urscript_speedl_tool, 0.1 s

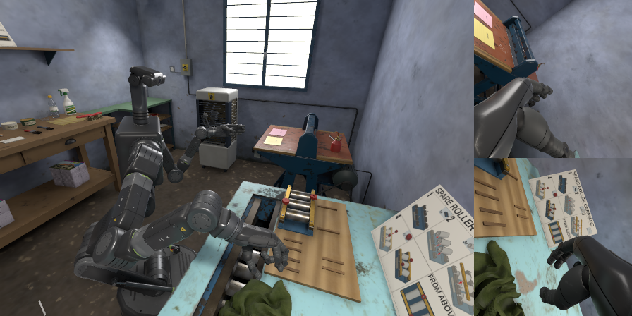R 89 476 384, 30 89 -33, 92 -19 33, 40, tips 15 19 124, 24 74 126, 6 74 125, -10 40 66, -21 40 59. L 17 391 1258, 86 -10 -50, -51 -4 -86, 96, tips 15 12 123, 21 -106 124, 4 -106 125, -13 -107 122, -28 -104 102. Base. Camera 651, 1 42 91, 100 -3 0

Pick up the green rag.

speedl(in_tool([-0.102, -0.162, 0.088, -0.11, -0.15, -0.44]), a=5) # right
rq_move(149) # right
set_thumb([0.000, 0.000, 0.000]) # right
set_index([0.000, 0.000, 0.000]) # right
set_middle([0.000, 0.000, 0.000]) # right
set_ring([0.000, 0.000, 0.000]) # right
set_little([0.000, 0.000, 0.000]) # right
speedl(in_tool([0.000, 0.000, 0.000, 0.00, 0.00, 0.00]), a=5) # left
rq_move(0) # left
set_thumb([0.000, 0.000, 0.000]) # left
set_index([0.000, 0.000, 0.000]) # left
set_middle([0.000, 0.000, 0.000]) # left
set_ring([0.000, 0.000, 0.000]) # left
set_little([0.000, 0.000, 0.000]) # left
set_base([0.000, 0.000, 0.00])
